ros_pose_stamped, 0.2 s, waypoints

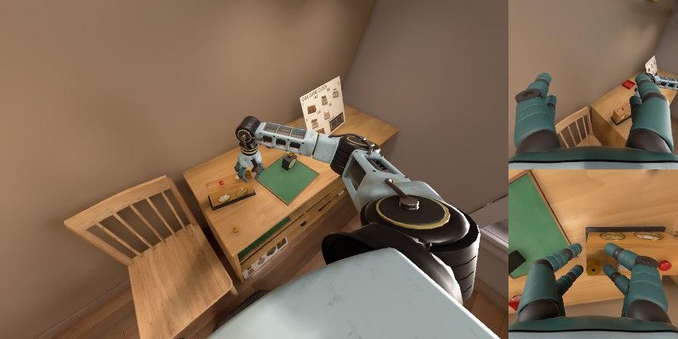R 503 -276 133, 0 0 -100, 16 99 0, 30, tips 18 -23 131, 19 23 131, -19 24 131, -19 -23 131. L 436 197 561, 79 -60 -14, -61 -79 -1, 112, tips 19 66 131, 19 -66 131, -19 -66 131, -19 66 131. Base. Head -33 48. Camera 119 -43 672, 55 -37 -75, -55 -83 0
right_pose: {position: {x: 0.5026, y: -0.2755, z: 0.1332}, orientation: {x: 0.082, y: 0.997, z: 0.001, w: 0.001}}
right_gripper: {position: 0.0298}
right_thumb: {thumb_x: 0.0184, thumb_y: -0.0231, thumb_z: 0.1310}
right_index: {index_x: 0.0186, index_y: 0.0230, index_z: 0.1310}
right_middle: {middle_x: -0.0186, middle_y: 0.0236, middle_z: 0.1311}
right_ring: {ring_x: -0.0186, ring_y: -0.0235, ring_z: 0.1312}
left_pose: {position: {x: 0.4355, y: 0.1969, z: 0.5614}, orientation: {x: 0.715, y: -0.245, z: 0.621, w: 0.208}}
left_gripper: {position: 0.1117}
left_thumb: {thumb_x: 0.0186, thumb_y: 0.0661, thumb_z: 0.1310}
left_index: {index_x: 0.0186, index_y: -0.0662, index_z: 0.1310}
left_middle: {middle_x: -0.0186, middle_y: -0.0662, middle_z: 0.1310}
left_ring: {ring_x: -0.0186, ring_y: 0.0662, ring_z: 0.1310}
base: {forward: 0.0000, left: 0.0000, turn_left: 0.000}
head: {pan: -0.584, tilt: 0.845}

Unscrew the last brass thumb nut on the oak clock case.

right_pose: {position: {x: 0.5047, y: -0.2695, z: 0.1330}, orientation: {x: 0.255, y: 0.967, z: 0.000, w: 0.000}}
right_gripper: {position: 0.0299}
right_thumb: {thumb_x: 0.0184, thumb_y: -0.0224, thumb_z: 0.1311}
right_index: {index_x: 0.0186, index_y: 0.0223, index_z: 0.1312}
right_middle: {middle_x: -0.0186, middle_y: 0.0242, middle_z: 0.1311}
right_ring: {ring_x: -0.0186, ring_y: -0.0239, ring_z: 0.1311}
base: {forward: -0.0001, left: -0.0001, turn_left: 0.000}
